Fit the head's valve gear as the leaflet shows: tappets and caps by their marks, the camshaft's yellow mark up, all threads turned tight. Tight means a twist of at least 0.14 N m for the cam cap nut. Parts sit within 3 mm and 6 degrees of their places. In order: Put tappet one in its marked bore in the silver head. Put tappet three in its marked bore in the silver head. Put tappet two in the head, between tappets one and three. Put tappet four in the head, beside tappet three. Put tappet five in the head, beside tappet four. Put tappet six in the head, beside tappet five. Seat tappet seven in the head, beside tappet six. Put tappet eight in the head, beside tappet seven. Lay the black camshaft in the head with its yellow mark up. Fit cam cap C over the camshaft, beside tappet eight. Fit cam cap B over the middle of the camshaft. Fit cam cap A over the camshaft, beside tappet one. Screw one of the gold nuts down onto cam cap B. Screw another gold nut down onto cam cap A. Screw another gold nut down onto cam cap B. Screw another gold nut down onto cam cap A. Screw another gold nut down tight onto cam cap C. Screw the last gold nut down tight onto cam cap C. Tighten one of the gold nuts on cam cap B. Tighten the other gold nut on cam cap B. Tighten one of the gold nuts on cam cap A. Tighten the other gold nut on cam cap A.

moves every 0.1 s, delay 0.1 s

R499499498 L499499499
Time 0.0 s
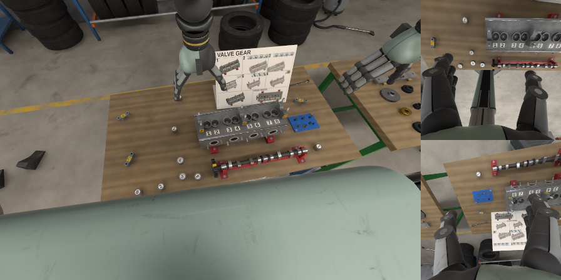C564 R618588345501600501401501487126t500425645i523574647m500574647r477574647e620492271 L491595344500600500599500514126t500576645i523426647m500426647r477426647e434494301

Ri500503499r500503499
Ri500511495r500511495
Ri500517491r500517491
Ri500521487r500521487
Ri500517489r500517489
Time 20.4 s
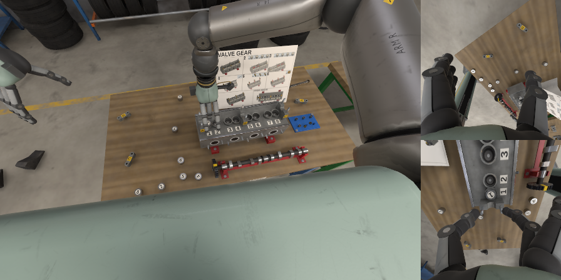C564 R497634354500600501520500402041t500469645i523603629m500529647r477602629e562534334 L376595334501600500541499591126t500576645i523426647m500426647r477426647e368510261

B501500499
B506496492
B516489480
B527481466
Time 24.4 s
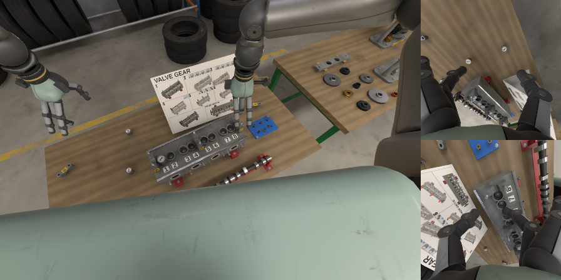C564 R529629356500600501512501401041t500469645i523603629m500529647r477602629e590528327 L380620341500600500514500599092t500558646i523398629m500448647r477398629e367524272

R553490502499503500500e536497479 L508536510501488500500t500492499m500511500
R553490502500503500500e535499477 L508536511501488500500t500492500m500512500
R553490502500504500500e531500477 L507535510501488500500t500491500m500505500
R553491502500504500500 L507535510500489500500t500491500m500505500e509526518
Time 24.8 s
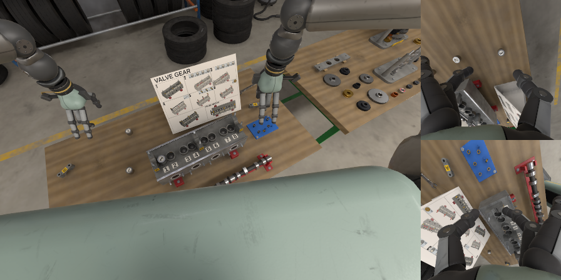C564 R552624357500600500507500400041t500469645i523603629m500529647r477602629e608526317 L383637346500600500496500600072t500551645i523398629m500461647r477398629e370533280

R552490502500504500500 L507535510500489500500t500491500m500504500e510529518
R552490502500504499500 L507537510501488500500t500491500
R550490503500503499500 L506536511501488500500t500491500
R549491502500503499500 L506536510500488500500t500493499i500501501m500512497r500501501
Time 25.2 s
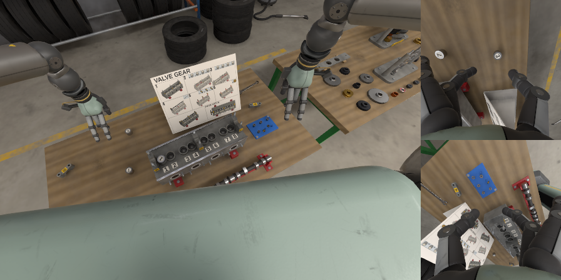C564 R574620359499600500501500400041t500469645i523603629m500529647r477602629e620527305 L385653351500600500478500598057t500541645i523398629m500466647r477398629e373544287

R544491501500503500500 L507535510500488500500t500499500i500499500m500501500r500499500
R533494501500503500500 L507535510501488500500t500498500
R521495500 L506533509501489500500t500498500
R509497499500501499500 L503527506501492501500m500497500
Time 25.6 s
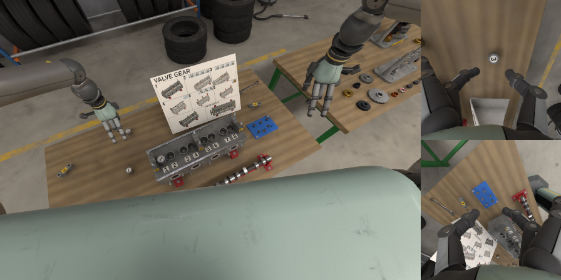C564 R593617360499600500497500400041t500469645i523603629m500529647r477602629e627529297 L388669357500600500461500592048t500536645i523397629m500470646r477397629e380556294

L501518504501496500500
R499499499 L500508501500498500500
L500501499i500498498r500498498
hold
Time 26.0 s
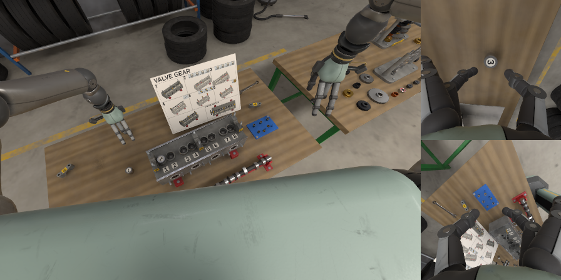C564 R596617360500600500496500400041t500469645i523603629m500529647r477602629e628529296 L389677359500600500453500588049t500535645i523399631m500468647r477399631e385562297

hold
hold
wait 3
R499499498 L500499499
hold
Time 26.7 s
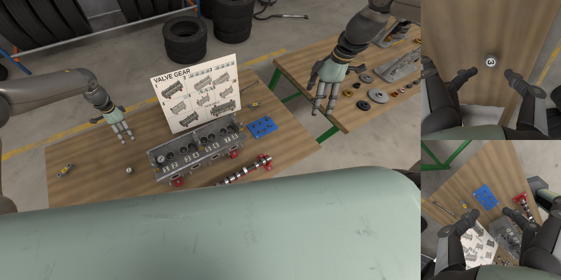C564 R596617360500600500496500400041t500469645i523603629m500529647r477602629e628529296 L389677359500600500453500588049t500535645i523399631m500468646r477399631e385562297

R499499499
hold
hold
L499507498
L498515497
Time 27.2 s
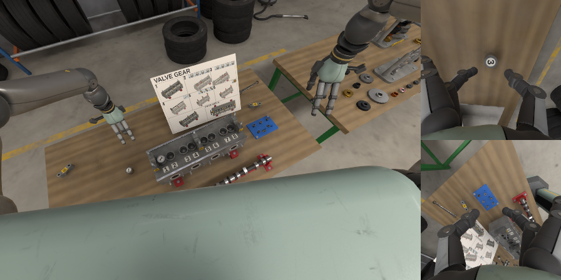C564 R595617360500600500496500400041t500469645i523603629m500529647r477602629e628529296 L389678359500600500453500588049t500535645i523399631m500468646r477399631e385562297

L498518497
L498516498
L499515499
L500513499
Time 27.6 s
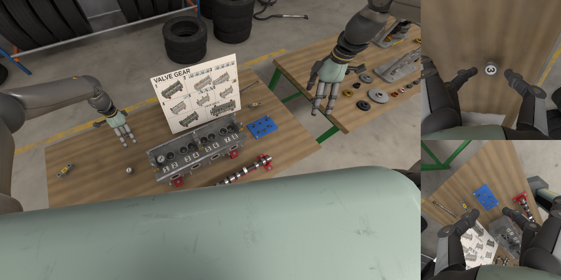C564 R595617360500600500496500400041t500469645i523603629m500529647r477602629e628529296 L388685358500600500453500588049t500535645i523399631m500468646r477399631e388567298

hold
L500501498
hold
Lt500499500i500498498m500502500r500498498
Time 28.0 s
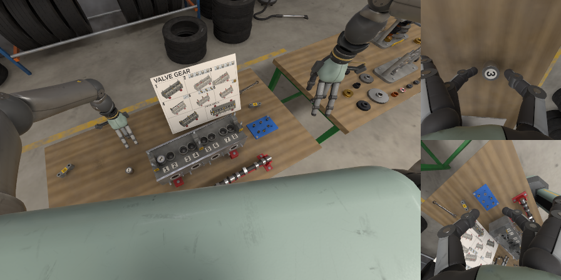C564 R595617360500600500496500400041t500469645i523603629m500529647r477602629e628529296 L388688358500600500453500588049t500535645i523399631m500468646r477399631e389569299

Lt500495500m500505500
Lt500492500m500508500
Lt500489500i500498498m500511500r500498498
Lt500499500m500502500
Lt500495499i500499499m500507498r500499499
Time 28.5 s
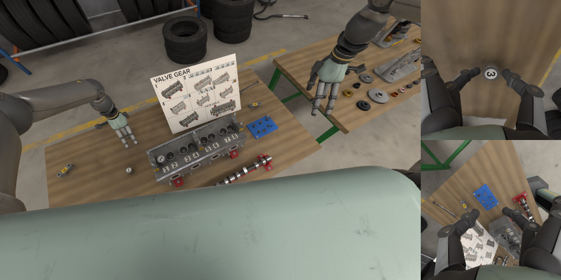C564 R595617360500600500496500400041t500469645i523603629m500529647r477602629e628529296 L388688358500600500453500588036t500528645i523400631m500474647r477400631e389569299

Lt500498500i500498498m500502500r500498498
Lt500495500m500504500
Lt500499500m500501500
Lt500496499i500498499m500507498r500498499
Lt500492497i500502501m500514495r500502501
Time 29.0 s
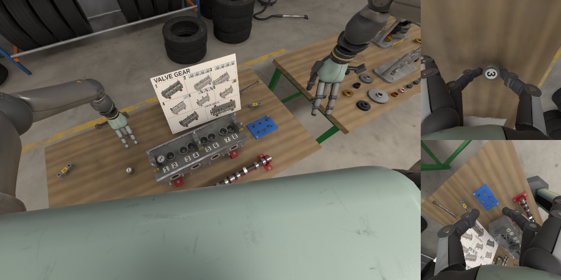C564 R595617360500600500496500400041t500469645i523602629m500529647r477602629e628529296 L388688358500600500453500588030t500525645i523400632m500478646r477400632e389569299

Lt500490497i500505504m500516495r500505504
Lt500489497i500506505m500516495r500506505
Li500506505r500506505
Li500507505r500507505
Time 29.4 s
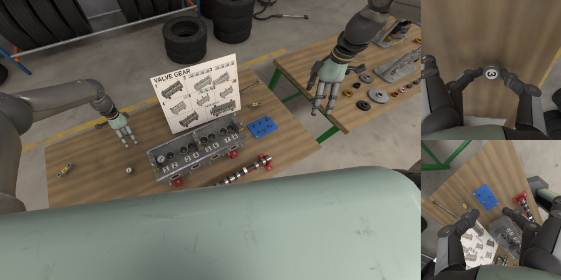C564 R595617360500600500496500400041t500469645i523603629m500529647r477602629e628529296 L388688358500600500453500588027t500525645i523404635m500479646r477404635e389569299

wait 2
Li500504502r500504502
Li500504502r500504502
L500499499i500504503r500505503
Li500505503r500505503
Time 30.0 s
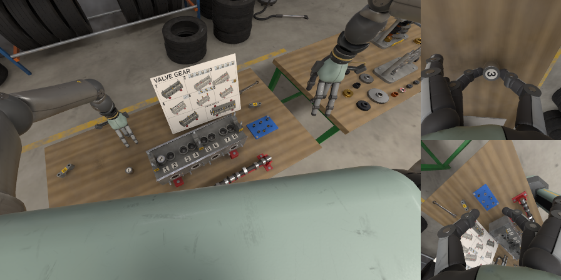C564 R595617360500600500496500400041t500469645i523603629m500529647r477602629e628529296 L388688358500600500453500588027t500524645i523413641m500479646r477413641e389569299

hold
L500499499i500499499
Li500499499
L500498499i500500499
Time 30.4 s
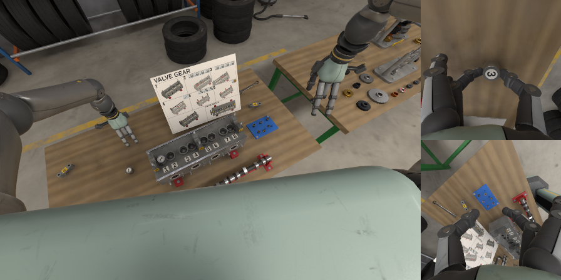C564 R595617360500600500496500400041t500469645i523603629m500529647r477602629e628529296 L388688358500600500453500588027t500524645i523418644m500479646r477418644e389570299

L502488498
L505477496i500503502
L514467491i500505502
L524462486e484473492
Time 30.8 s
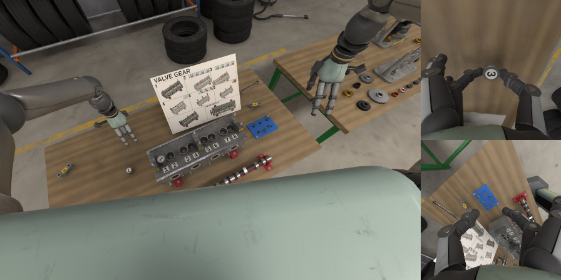C564 R595617360500600500496500400041t500469645i523602629m500529647r477602629e628529296 L389684358500600500453500588027t500524645i523418643m500479646r477418644e387566298

L531461483i500502501e487474494
L534462482i500501500
L535462482
L535461482
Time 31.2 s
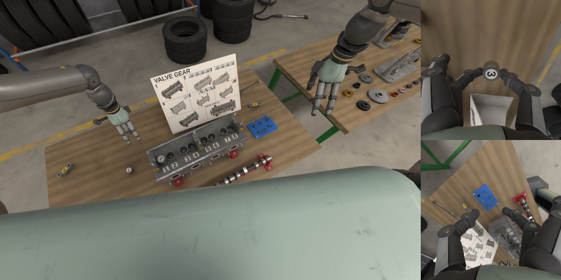C564 R595617360500600500496500400041t500469645i523603629m500529647r477602629e628529296 L402667352500600500453499588027t500524645i523422645m500479646r477418644e379555294

L534462481
L534463481
L535463481
L536465481e506481506
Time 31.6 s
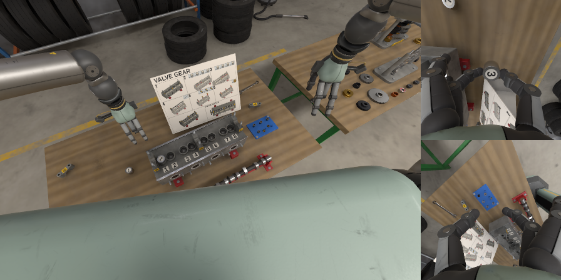C564 R595617360500600500496500400041t500469645i523602629m500529647r477602629e628529296 L417651344500600501453499588027t500524645i523423645m500479646r477418644e377547291

L540472480e512476511
L543484478e517482515
Re497496503 L546497476
L547506475
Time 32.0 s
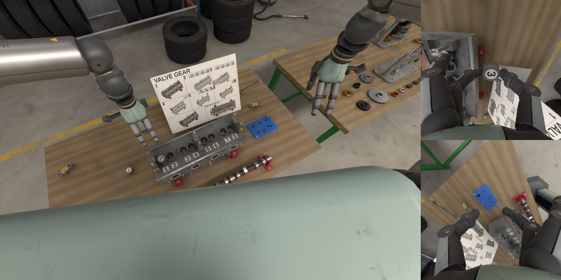C564 R595617360500600500496500400041t500469645i523603629m500529647r477602629e628529297 L435639336500600501453499588027t500524645i523423645m500479646r477418644e381539295

L547511475
L547512476500501499500
L544511477
L540511478
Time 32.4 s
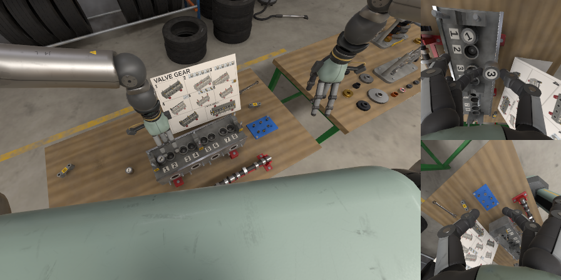C564 R595617360500600500496500400041t500469645i523603629m500529647r477602629e627529296 L455644326500600500453500589027t500524645i523423645m500479646r477418644e392542305

L527513485
L513515492
L504511496
hold
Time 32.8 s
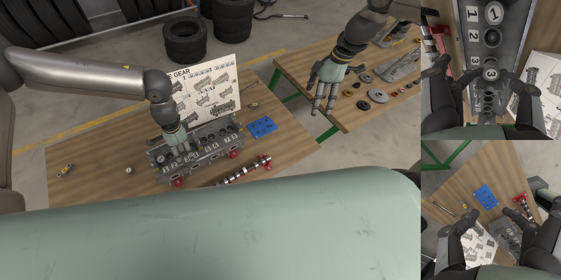C564 R595617360500600500496500400041t500469645i523603629m500529647r477602629e627529297 L468650320500600500454500589027t500524645i523423645m500479646r477418644e402548311

hold
hold
hold
L500501500
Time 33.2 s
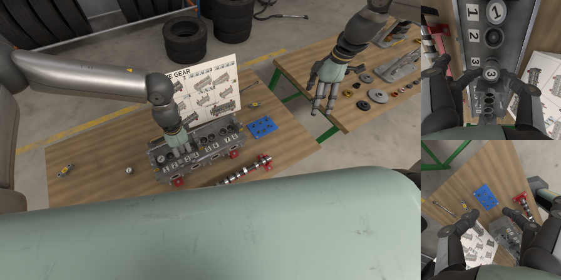C564 R595617360500600500496500400041t500469645i523603629m500529647r477602629e627529297 L468651320500600500454500589027t500524645i523423645m500479646r477418644e403549311

L501503501
L502504501
L502504501
L501504500
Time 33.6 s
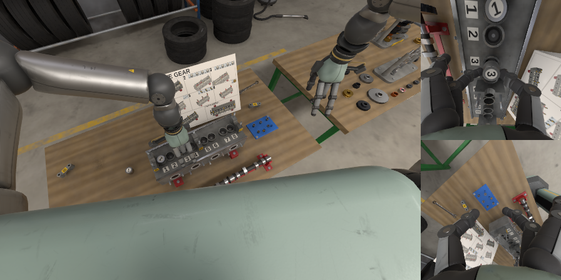C564 R595617360500600500496500400041t500469645i523603629m500529647r477602629e627529297 L469652320500600500454500589027t500524645i523423645m500479646r477418644e403550311

L500504499
L499504499
L499504499
L500505499
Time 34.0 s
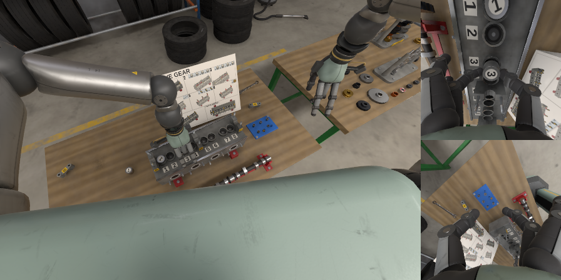C564 R595617360500600500496500400041t500469645i523603629m500529647r477602629e627529297 L469654321500600500454500589027t500524645i523423645m500479646r477418644e404551311

L500505499
L499505499e502501501
L499504498
L499504498
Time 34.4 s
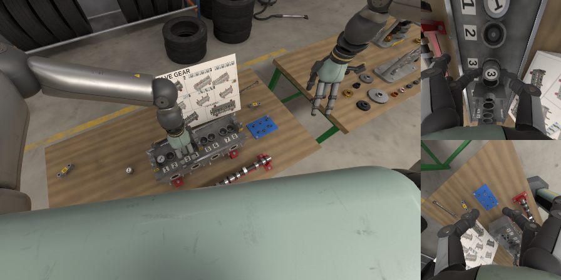C564 R595617360500600500496500400041t500469645i523603629m500529647r477602629e627529296 L469657321500600500454500589027t500524645i523423645m500479646r477418644e405552312

L499505499t500493498m500512496
Lt500498500m500504499
Lt500501500m500499500
hold
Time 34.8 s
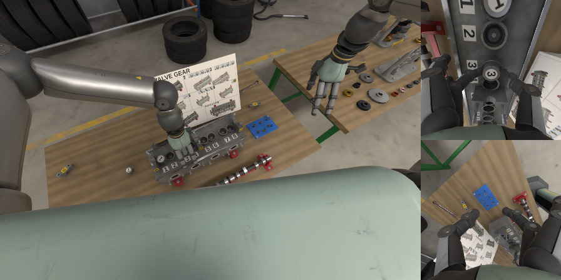C564 R595617360500600500496500400041t500469645i523602629m500529647r477602629e627528296 L469658321500600500454500589028t500525645i523423645m500479646r477418644e405553312

Lt500501500m500499500
hold
Lt500503500i500498499m500497500r500499499
Lt500506500i500490495m500494500r500492495
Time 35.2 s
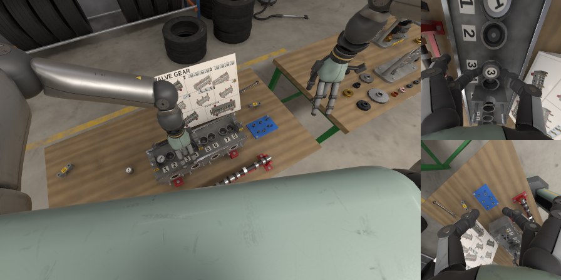C564 R595617360500600500496500400041t500469645i523603629m500529647r477602629e627528296 L469658321500600500454500589031t500526645i523423645m500477646r477418644e405553312

Lt500505500i500486493r500488492
Lt500502500i500482490r500487491
Li500485490r500487491
Li500489492r500491493
